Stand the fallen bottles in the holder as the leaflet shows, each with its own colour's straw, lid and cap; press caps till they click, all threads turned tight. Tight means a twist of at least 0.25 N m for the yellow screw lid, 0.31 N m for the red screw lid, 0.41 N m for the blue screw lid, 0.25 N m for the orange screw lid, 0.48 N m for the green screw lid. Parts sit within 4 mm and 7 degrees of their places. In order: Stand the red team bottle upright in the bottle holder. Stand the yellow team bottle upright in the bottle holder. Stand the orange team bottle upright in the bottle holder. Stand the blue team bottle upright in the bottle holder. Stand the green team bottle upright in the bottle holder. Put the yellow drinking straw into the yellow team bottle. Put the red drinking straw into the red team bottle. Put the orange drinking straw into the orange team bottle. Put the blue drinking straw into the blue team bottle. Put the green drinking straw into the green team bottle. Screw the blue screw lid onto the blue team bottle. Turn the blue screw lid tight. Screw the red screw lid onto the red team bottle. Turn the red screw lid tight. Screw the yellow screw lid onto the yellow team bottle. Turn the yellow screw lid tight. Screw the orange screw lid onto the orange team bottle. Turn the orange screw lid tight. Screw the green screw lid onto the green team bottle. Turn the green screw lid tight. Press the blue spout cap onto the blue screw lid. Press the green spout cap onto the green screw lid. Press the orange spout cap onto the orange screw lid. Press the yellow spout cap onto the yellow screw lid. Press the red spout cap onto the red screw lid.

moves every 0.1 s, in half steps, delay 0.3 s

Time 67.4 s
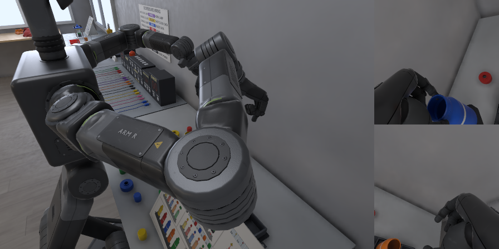C534 R542582376502600496595499530028t515517624i515576625m506544574r490541566l479539560e508549293 L523601451499600500402499521023t514480624i515428626m507455563r490457556l478458551e439551508

L529494384499532497500
L520520388499532497500t504476494
L509542396498530499500
L495570417498528499500
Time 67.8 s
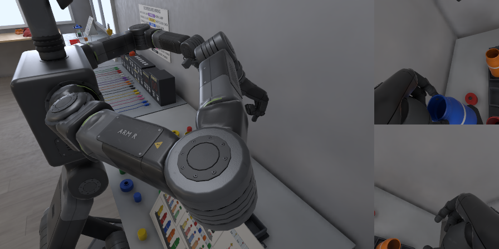C534 R542581376502600496595499530028t515517624i515576625m506544574r490541566l479539560e508549293 L531597428500600500410500543023t514480624i515428626m507455563r490457556l478458551e453549496

R496496503 L484590437499526497500e523552467
L479602455499524497500
L479600463499522497500
L484590475500518500500
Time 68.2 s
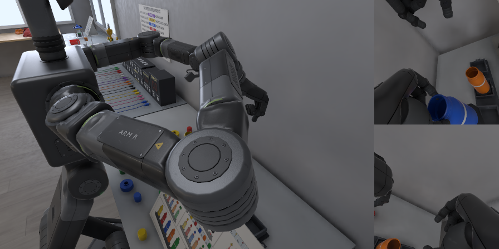C534 R542582376502600496595499530028t515517624i515576625m506544574r490541566l479539560e508549293 L533605408500600499421501561023t516480624i515428626m507455563r490457556l478458551e463556483

L489572487500512500500
L494542494500506500500
L496516500
Lt501476494
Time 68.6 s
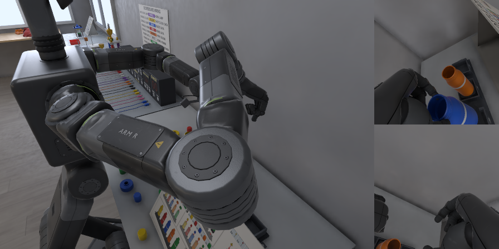C534 R542581376502600496595499530028t515517624i515576625m506544574r490541566l479539560e508549294 L530625400501600499431501572023t516480624i515428626m507455563r490457556l478458551e465568479

hold
hold
hold
hold
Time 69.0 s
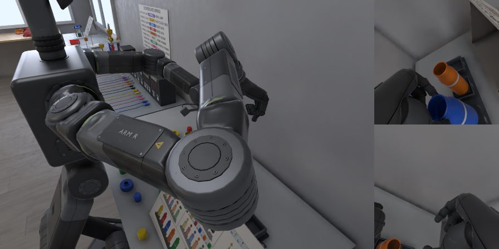C534 R542581376502600496595499530028t515517624i515576625m506544574r490541566l479539560e508549293 L530631399501600499433501574023t516480624i515428626m507455563r490457556l478458551e465571478

L496496503
hold
hold
hold
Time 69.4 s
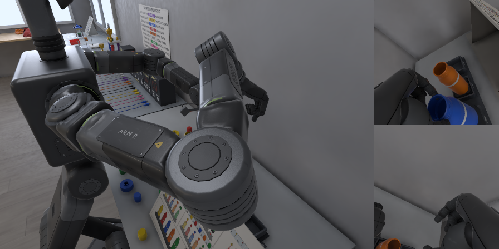C534 R542581376502600496595499530028t515517624i515576625m506544574r490541566l479539560e508549293 L530631399501600499433501574023t516480624i515428626m507455563r490457556l478458551e465571478

L497498501503502495500
L495502502505502491500
L495516502e501500498
L496530503502500496500e499512497
